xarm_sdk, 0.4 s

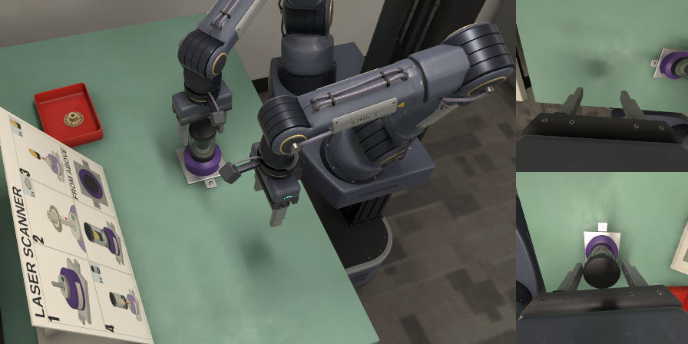R 422 71 109, 0 0 -100, 99 12 0, 72. L 370 309 171, 1 0 -100, 1 -100 0, 70. Base. Camera 639 760 1014, -27 -51 -82, -93 35 9
right.set_servo_cartesian([421.7, 71.1, 109.1, -179.9, 0.0, 97.1])
right.set_gripper_position(557)
left.set_servo_cartesian([369.6, 308.8, 170.9, 179.8, -0.4, 0.5])
left.set_gripper_position(539)
base.move(0.0, 0.0, 0.0)

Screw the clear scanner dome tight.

right.set_servo_cartesian([421.4, 70.4, 123.8, -179.9, 0.0, 97.1])
right.set_gripper_position(850)
left.set_servo_cartesian([369.7, 308.7, 170.9, 179.9, -0.4, 0.4])
